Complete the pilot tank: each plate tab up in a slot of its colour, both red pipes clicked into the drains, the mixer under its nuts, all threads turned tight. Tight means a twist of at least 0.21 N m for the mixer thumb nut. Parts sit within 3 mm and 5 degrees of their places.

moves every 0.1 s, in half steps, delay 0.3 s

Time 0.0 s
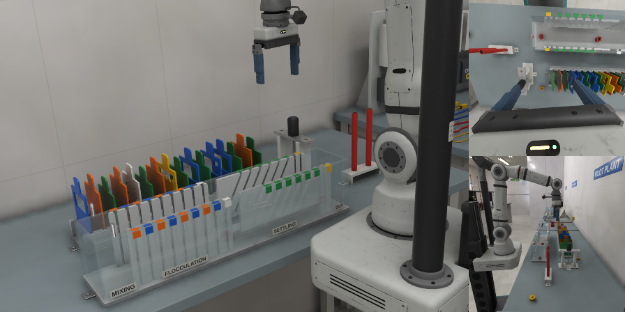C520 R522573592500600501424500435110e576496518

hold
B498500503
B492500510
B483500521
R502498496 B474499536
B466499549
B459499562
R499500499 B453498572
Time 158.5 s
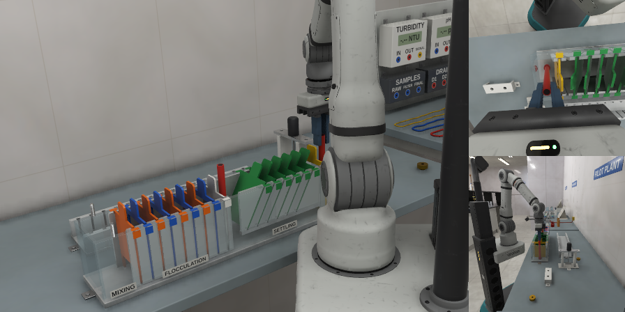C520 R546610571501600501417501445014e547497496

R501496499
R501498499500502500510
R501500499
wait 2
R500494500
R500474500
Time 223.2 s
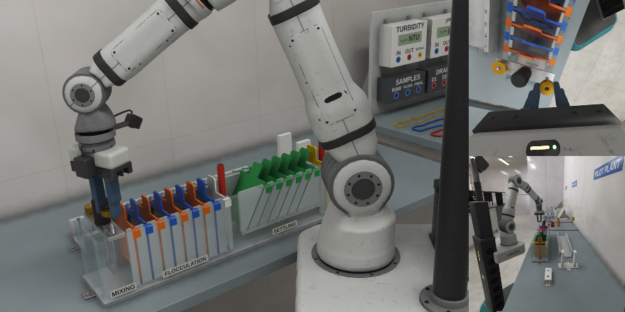C520 R434606481500600500582500443027e514502481

R503514500501462501500
R500514500500462500500
R497512497500460500500
R499512496500460500500
R500508497500462500500
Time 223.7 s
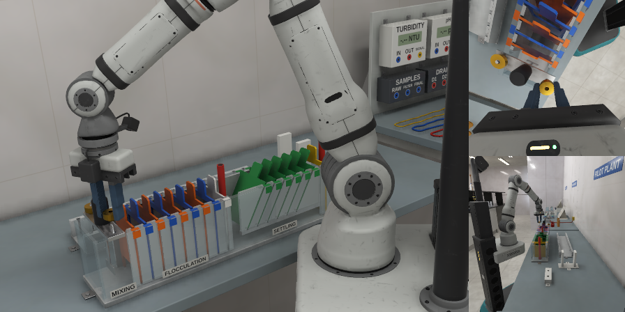C520 R434609481499600501593501463027e513502481

R501508501500466500500
R501506501500478500500
R501502501500490500500
hold
hold
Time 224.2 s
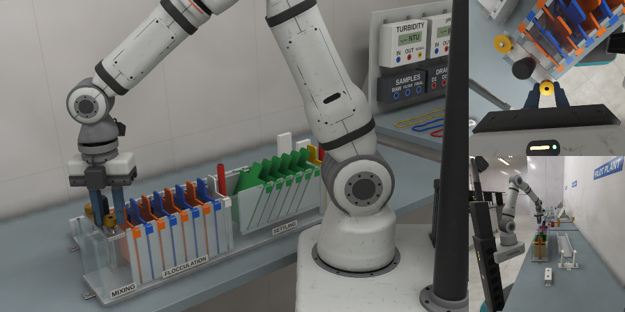C520 R434611481499600501600501492027e512502481

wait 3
R500500500
hold
hold
R500506500
R500512500
R500516500
R500514500500508500500
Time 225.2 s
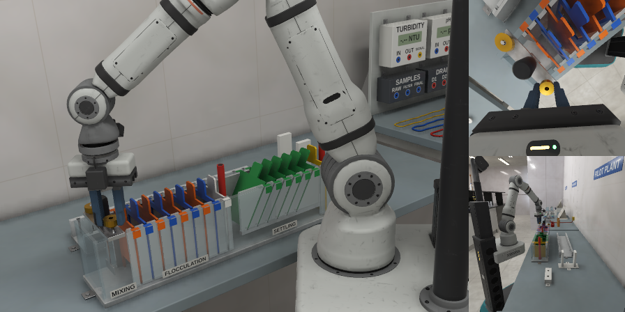C520 R434611481499600501600501493027e512502481

R501508501500544500500
R500508500500584500500
R501508501500606500500
R501508501500612500500
R501508501499614501500
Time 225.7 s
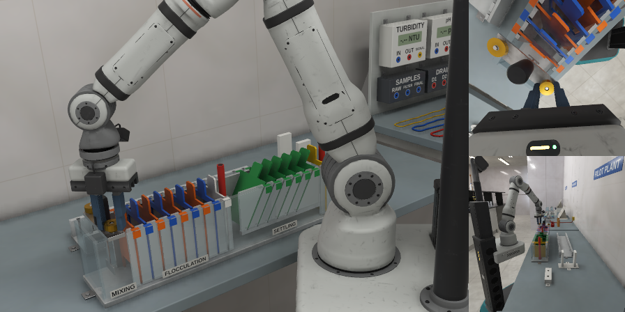C520 R434613481499600501594501466027e511503481

R501508501500614503500
R501508501501614501500
R501508501500614500500
R503508500500614500500
R501508499500614500500
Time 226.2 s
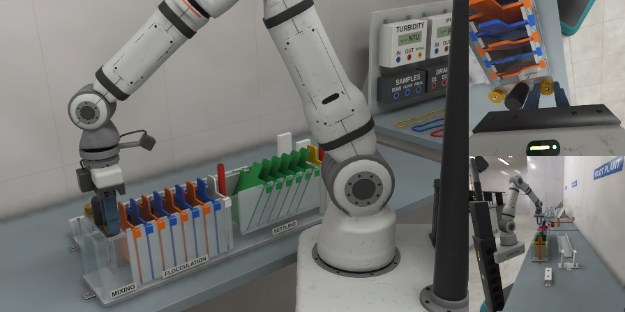C520 R434613481499600501525501403027e511503481

R501508499500614500500
R501506499500614500500
R501506499500614500500
R501506499500614500500
R501506499500614500500
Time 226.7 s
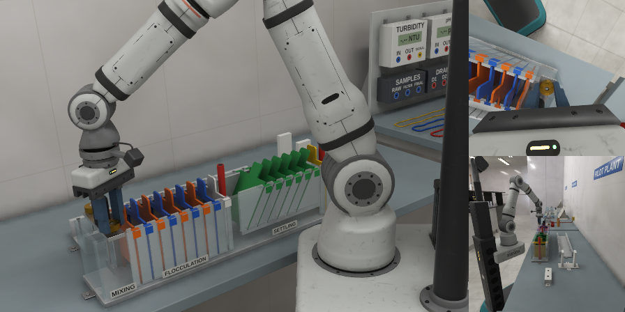C520 R434613481499600501434500425027e510503481

R501506499501614501500
R500506497501614501500
R500506497501614501500
R500506497499614501500
R499506499500614503500
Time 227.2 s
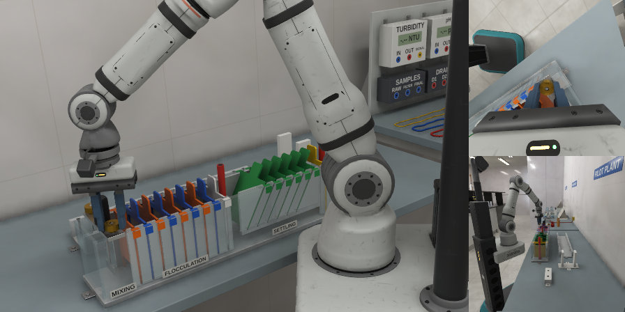C520 R434614481499600501401499513027e511503481

R499506499501614501500
R499506499501608501500
R499506499501570501500
R499506499501530501500
hold
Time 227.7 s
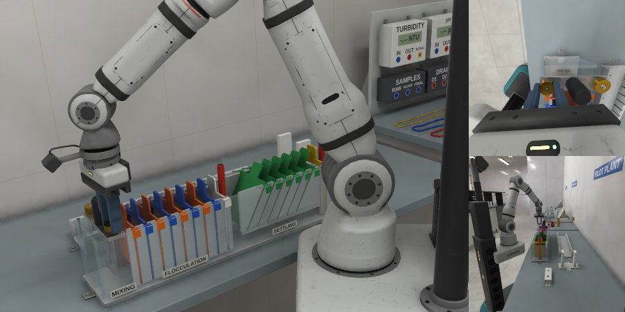C520 R434614481500600501455499589027e510503481

hold
R499506499500500500510
hold
hold
hold
R500500500501498501500
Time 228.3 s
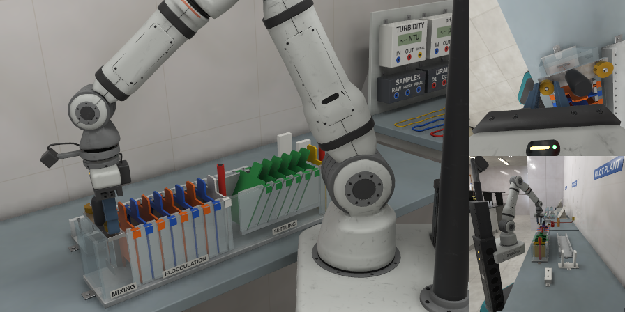C520 R434614481500600501467499594028e510503481

R501502501501484501500
R500504500500464500500
R499504501499432499500
R499500501500404500500
R500500500500388500500
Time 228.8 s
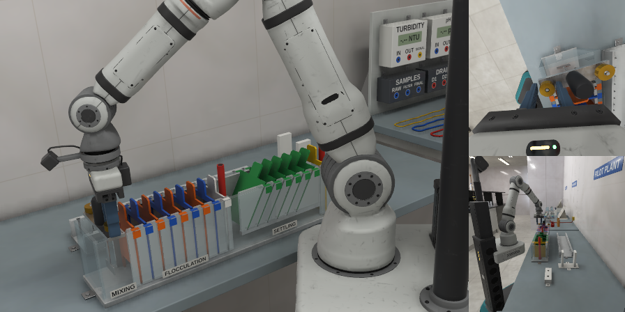C520 R434615481499600501456499590037e510503481

R501500499500382500500
R500500500499382499500
R500500500499384499500
R500500500500384500500
R500500500500384500500
